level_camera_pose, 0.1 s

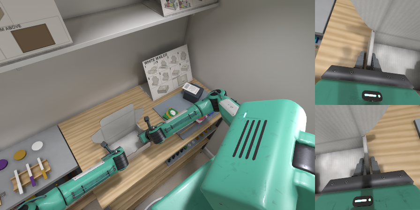R -25 942 540, -40 78 48, 77 -1 64, 22. L -197 944 402, -39 78 48, 77 -1 64, 22. Base. Camera 1799, 6 77 63, 100 -8 0
R494735385460578548577499564022 L451736351461578548577499564022 B500500500

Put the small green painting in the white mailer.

R494734385460578549577499564022 L451735350460578549577499564022
